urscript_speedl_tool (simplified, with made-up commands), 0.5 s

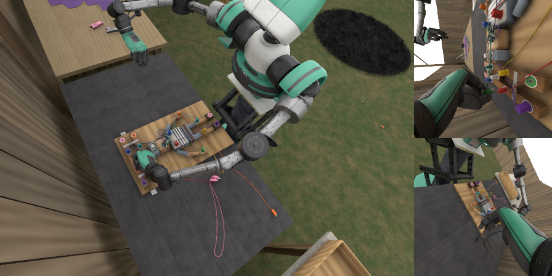R -233 704 749, -11 98 -17, 83 0 -56, 11, tips 22 31 124, 21 63 126, 5 50 120, -9 33 67, -20 34 60. L -200 830 291, -71 71 -3, 4 0 -100, 0, tips 23 -38 125, 20 -61 127, 5 -43 115, -9 -33 67, -20 -34 60. Base. Camera 928, 11 88 46, 99 -12 0

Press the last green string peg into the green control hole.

right: speedl(in_tool([0.000, 0.000, 0.000, 0.00, 0.00, 0.00]), a=5)
right: rq_move(225)
right: set_thumb([0.000, 0.000, 0.000])
right: set_index([0.000, 0.000, 0.000])
right: set_middle([0.000, 0.000, 0.000])
right: set_ring([0.000, 0.000, 0.000])
right: set_little([0.000, 0.000, 0.000])
left: speedl(in_tool([0.099, 0.057, -0.056, 0.00, 0.00, 0.00]), a=5)
left: rq_move(254)
left: set_thumb([0.000, 0.000, 0.000])
left: set_index([0.000, 0.000, 0.000])
left: set_middle([0.000, 0.000, 0.000])
left: set_ring([0.000, 0.000, 0.000])
left: set_little([0.000, 0.000, 0.000])
set_base([0.000, 0.000, 0.000])
